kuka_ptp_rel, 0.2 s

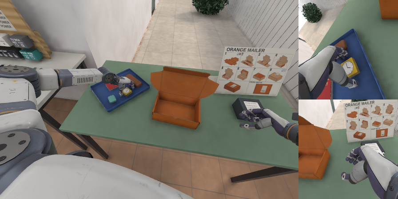R joints 69 76 -88 113 74 -23 59, 530 -242 942, 4 64 -77, 100 -6 0, 39, tips 15 20 124, 21 74 125, 4 74 125, -12 75 122, -27 77 109. L joints 68 66 -96 84 81 -27 3, 583 400 803, 0 0 -100, -95 32 0, 84, tips 15 3 124, 21 -96 126, 4 -96 125, -12 -97 122, -27 -94 107. Torso joints 703. Base. Head 24 51. Camera 120 31 1410, 58 25 -77, 40 -92 0

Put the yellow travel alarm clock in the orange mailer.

R: GRIP(39.3)
L: PTP_REL {A1 -0.06, A2 -0.05, A3 -0.01, A4 -0.06, A5 -0.01, A6 0.06, A7 0.01}
L: GRIP(73.4)
L: SET_thumb({thumb_x -0.2, thumb_y -5.6, thumb_z 0.2})
L: SET_index({index_x 0.0, index_y 4.4, index_z 0.8})
L: SET_middle({middle_x 0.0, middle_y 5.2, middle_z 0.0})
L: SET_ring({ring_x 0.0, ring_y 4.5, ring_z 0.0})
L: SET_little({little_x -0.2, little_y 9.3, little_z 3.8})
